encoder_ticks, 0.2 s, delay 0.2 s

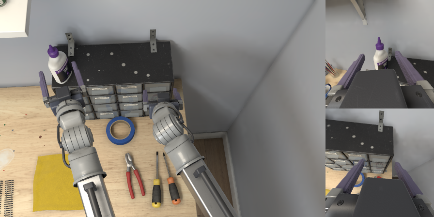R joints -25 158 199 -26 -48 35, 911 154 1234, 74 0 -67, 0 -100 0, 80. L joints 17 140 162 -1 -14 1, 946 439 1336, 93 28 -24, 29 -96 0, 80. Torso joints 905. Camera 470 225 2162, 39 -7 -92, -8 -100 4
1759,158,199,1756,1503,2450,80,2237,140,162,2036,1889,2060,80,905

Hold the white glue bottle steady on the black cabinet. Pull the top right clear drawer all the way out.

1758,156,197,1749,1509,2457,80,2237,140,162,2036,1896,2060,80,857
